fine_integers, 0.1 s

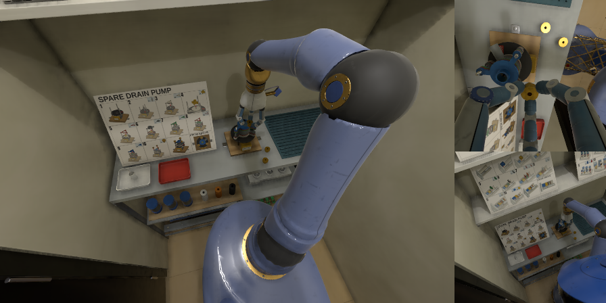R 475 -38 187, 1 0 -100, -93 36 -1, 19, tips 0 -18 146, 15 9 146, -15 9 146. Base. Head -11 55. Camera 11 138 675, 57 -11 -81, -18 -98 0
47473,-3756,18656,-17658,25882,-18,1921,0,-1778,14575,1506,874,14568,-1514,902,14597,0,0,0,-1847,9527

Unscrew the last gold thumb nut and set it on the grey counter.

44684,-8547,18662,-10636,29547,62,437,0,-610,14013,157,-25,13812,-245,-26,13883,8,-15,0,-1848,9525
